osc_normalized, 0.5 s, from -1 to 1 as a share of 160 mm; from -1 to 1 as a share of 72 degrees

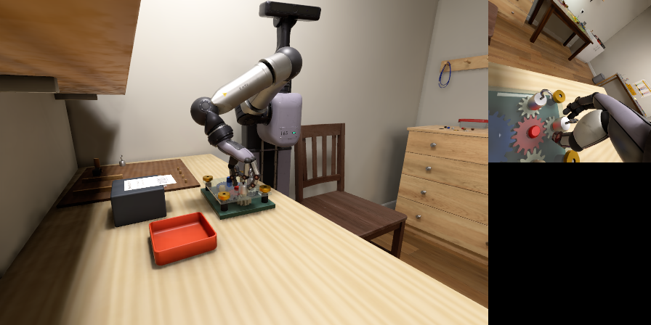R 435 -306 850, 0 0 -100, 71 71 0, 30, tips 13 18 105, 20 61 105, 6 60 105, -8 33 55. Base. Camera 945 -478 1043, -92 32 -25, 33 95 0

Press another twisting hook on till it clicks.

[0.000, 0.000, -0.004, 0.000, 0.000, 0.000, 0.50, 0.000, 0.029, -0.006, 0.002, -0.023, 0.000, 0.000, -0.025, 0.001, 0.000, 0.000, 0.000, 0.000, 0.000, 0.000]
